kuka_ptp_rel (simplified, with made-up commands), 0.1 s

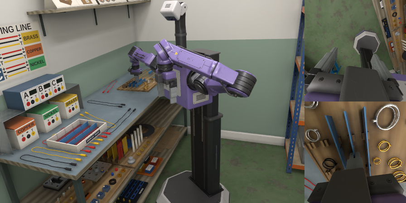R joints 136 74 -92 49 74 -81 48, -9 -831 31, 0 0 -100, -64 77 0, 3. L joints 152 77 66 130 -1 -141 111, 318 281 302, 0 0 -100, 0 -100 0, 94. Torso joints 713. Base. Camera 840 1213 714, -40 -84 -37, -88 46 -8

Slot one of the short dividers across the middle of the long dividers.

R: PTP_REL {A1 0.06, A2 -0.11, A3 -0.18, A4 0.08, A5 0.13, A6 -0.13, A7 0.00}
R: GRIP(0.5)
